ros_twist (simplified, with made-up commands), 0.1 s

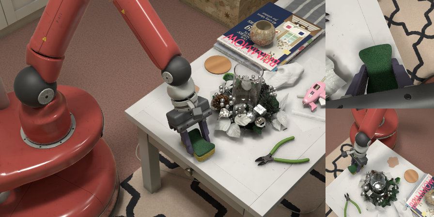R 430 -276 17, 12 -41 -91, -96 -27 0, 47. Camera 78 -1077 1109, 21 65 -73, 94 -34 -3

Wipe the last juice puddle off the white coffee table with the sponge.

twist: {linear: {x: -0.060, y: 0.111, z: 0.000}, angular: {x: 0.00, y: 0.00, z: 0.00}}
gripper: {position: 0.045}
